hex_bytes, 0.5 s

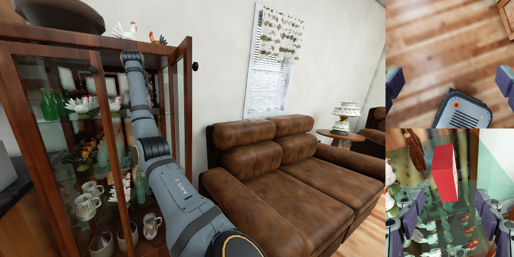R -260 -5 692, -24 42 88, 97 17 18, 64. L -426 263 -287, -48 88 0, -10 -6 99, 106. Camera 1323, 0 27 96, 100 0 0

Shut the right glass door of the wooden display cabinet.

AB08D12BA99178694C6558017FB802800800800000
